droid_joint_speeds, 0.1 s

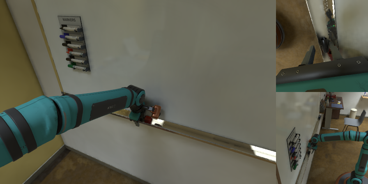R joints -10 -3 113 3 53 78, 661 121 878, 28 10 -96, 90 33 29, 45. Camera 221 -278 1432, 63 59 -52, 69 -73 1

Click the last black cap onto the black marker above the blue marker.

[0.01, 0.01, -0.01, 0.00, 0.01, -0.02, 0.81]
